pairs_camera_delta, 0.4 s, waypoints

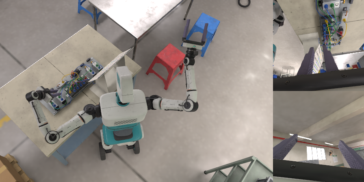R 405 -449 1527, 17 -96 -22, 94 9 33, 128. L -601 12 1757, 34 -9 94, -75 -63 21, 26. Base. Camera 1995, 10 -43 -90

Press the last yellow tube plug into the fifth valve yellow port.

done
